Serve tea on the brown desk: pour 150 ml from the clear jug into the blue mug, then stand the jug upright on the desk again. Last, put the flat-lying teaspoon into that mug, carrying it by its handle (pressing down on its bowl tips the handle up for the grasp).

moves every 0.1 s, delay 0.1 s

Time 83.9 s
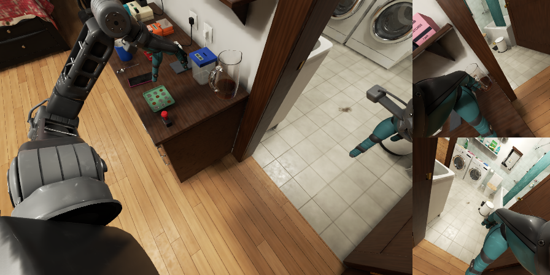C560 R599591300500600500584500554096t515488623i521606624m504606625r487607622e582566198 L469598371500600501415500447096t515512623i521394624m504394625r487393622e389604319

hold
Rt500499499i500502499
Rt500492497i500509496m500505498r500503499
Rt499485492i500518490m500512493r500509495
Rt500480487i500521485m500520486r500516490
Rt501483486i500517487m500515488r500517488
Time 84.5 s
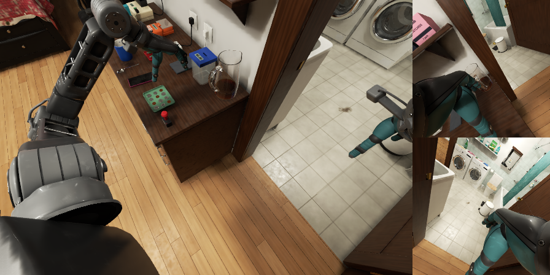C560 R599591300500600500584500554096t515484622i521608623m504609624r487608621e582566198 L469598371500600501415500447096t515512623i521394624m504394625r487393622e389604319

Rt499490492i500510490m500510492
Rt500495495m500506494r500507494
Rt500498497r500506495
Rt501500500i500498501m500501500r500502498
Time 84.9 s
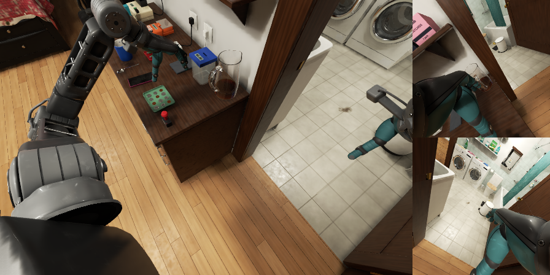C560 R599591300500600500584500554096t514464608i521629608m504627610r487627608e582566198 L469598371500600501415500447096t515512623i521394624m504394625r487393622e389604319

R502504494504501502500t500507506i500493506m500490509r500494504
R504511485511502505500t500511509i500493505r500494505
R508519476518503508500t500507506i500494505m500495504r500495504
R509523471523504510500t500502501i500494504m500497502r500496504
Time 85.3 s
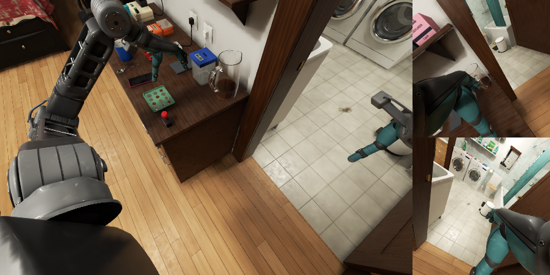C560 R599592298496600507585499553096t515469612i521624612m504622616r487625610e584570193 L469598371500600501415501447096t515512623i521394624m504394625r487393622e389604319

R509525470525504511500t500499499r500496503
R509525469526504511500t500500499
R509525469526504511500t500502501i500499501r500498501
R509526469525504511500
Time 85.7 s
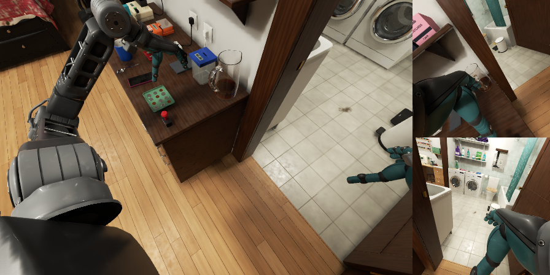C560 R602602287484590541588495547096t515472613i521619616m504619617r487620613e587585167 L469598371500600501415501447096t515512623i521394624m504394625r487393622e389604319

R508526471525504511500
R508526471525504511500t500499499i500498501m500499500
R508527471526504511500t500506503i500494502m500496501
R508527471526505511500t500501501i500499501m500499501
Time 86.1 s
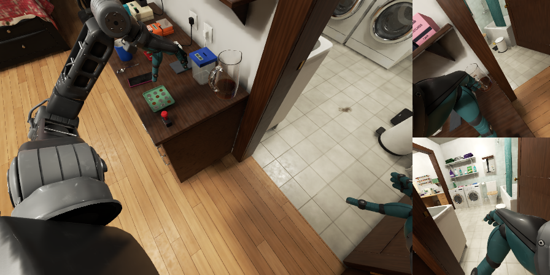C560 R605611276475566571592494539096t515474615i521618617m504619617r487620614e580597143 L469598371500600501415501447096t515512623i521394624m504394625r487393622e389604319

R508528471526505511500i500502499m500501500
R507528471526504511500
R507529471524503510500
R507528472522503510500
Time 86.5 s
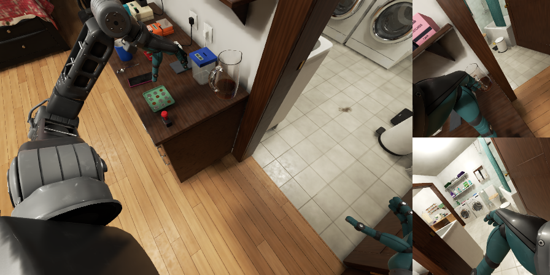C560 R609621264472532591595496531096t515475616i521618617m504618618r487620614e569607128 L469598371500600501415501447096t515512623i521394624m504394625r487393622e389604319

R507525475518504508500
R506520479514503506500e485512494
R504513486509502503500e494504496
Re499500499
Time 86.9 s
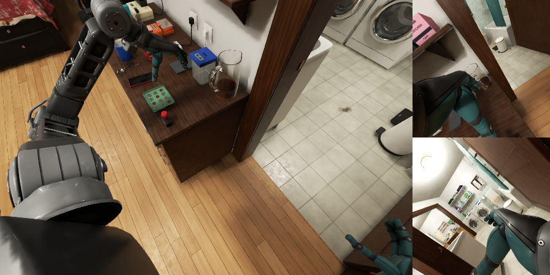C560 R611630254474504596597500526096t515475616i521618616m504619618r487620614e559615123 L469598371500600501415500447096t515512623i521394624m504394625r487393622e389604319

hold
hold
hold
R500500500
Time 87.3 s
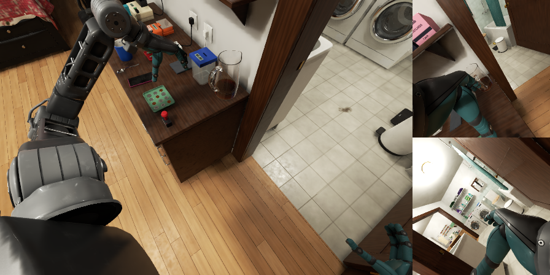C560 R612631252475500597597500525096t515475616i521618616m504619618r487620614e559615123 L469598371500600501415500447096t515512623i521394624m504394625r487393622e389604319

hold
B500505501
B500513503
B499523505
B499531508
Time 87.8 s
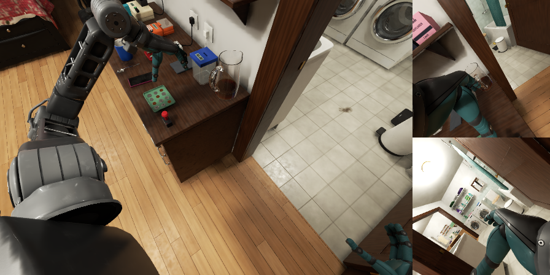C560 R612631253475501597597499525096t515475616i521618616m504619618r487620614e558615124 L469599372500600501415500447096t515512623i521394624m504394625r487393622e388604320

B500540510
B500547511
B500554512
B500560514
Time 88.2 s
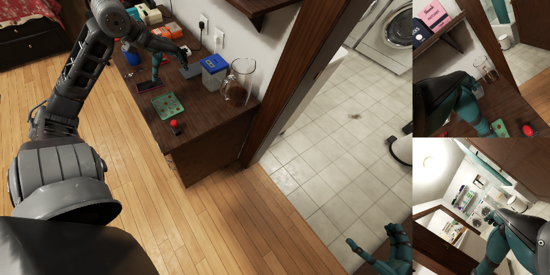C561 R611634255475500597597499525096t515475616i521618616m504619618r487620614e558617126 L468601374500600501415501447096t515512623i521394624m504394625r487393622e388607322

B501565515
B502568516
B503571517
B504573517
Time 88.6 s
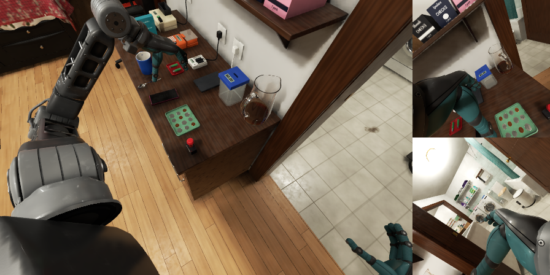C560 R611633256474500597597500526096t515475616i521618616m504619618r487620614e559617126 L468601374500600501416501446096t515512623i521394624m504394625r487393622e388607322

B505574517
B505573517
B506571517
B507567516
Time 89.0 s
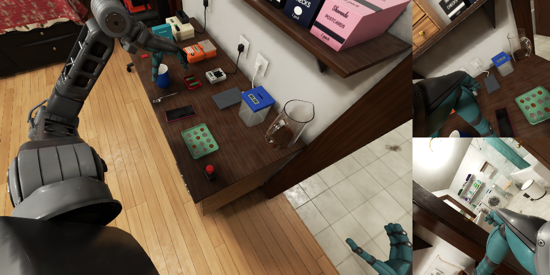C560 R611632256474500597597500526096t515475616i521618616m504619618r487620614e559615126 L467599375500600501416501446096t515512623i521394624m504394625r487393622e387605322

B508563515
B507558514
B507553513
B507546511
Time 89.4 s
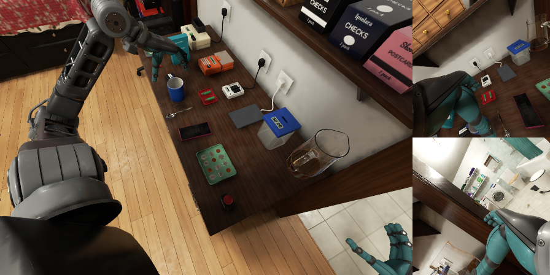C560 R610634256475500597597499525096t515475616i521618616m504619618r487620614e558618126 L467601374500600501415501447096t515512623i521394624m504394625r487393622e387608321

B506538509
B505529507
B504521505
B502512503
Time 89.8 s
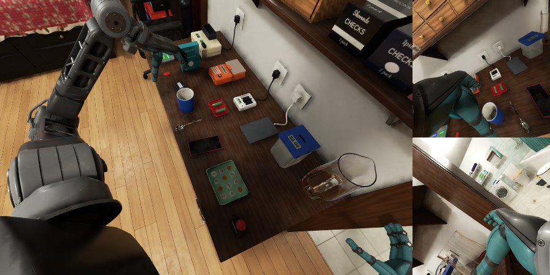C560 R614630257475500597597500525096t515475616i521618616m504619618r487620614e561614127 L471597376500600501415501447096t515512623i521394624m504394625r487393622e391603323

hold
hold
hold
hold
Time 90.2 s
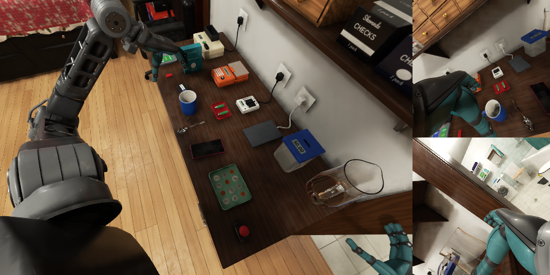C560 R613633251476500597597500524096t515475616i521618616m504619618r487620614e560617122 L471601372500600501415500448096t515512623i521394624m504394625r487393622e391607320

hold
hold
hold
R500499514
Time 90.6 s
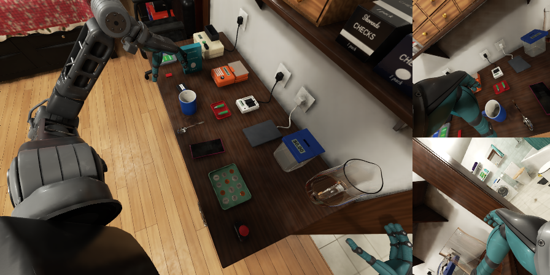C560 R608632256475500597597500525096t515475616i521618616m504619618r487620614e556616126 L465599375500600501415500447096t515512623i521394624m504394625r487393622e385605322

R499499530
R499498543
R499498546500499501500
R497498545
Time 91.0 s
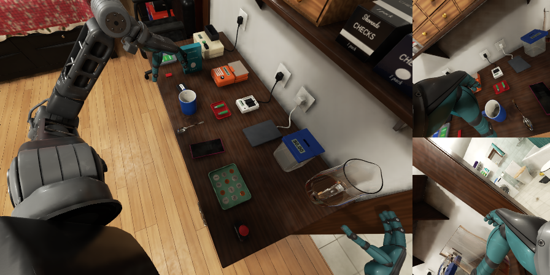C560 R608632266474500597597500526096t515475616i521618616m504619618r487620614e557621135 L465599375500600501415500447096t515512623i521394624m504394625r487393622e385605322

R495499542
R493500537
R492500532
R494501525
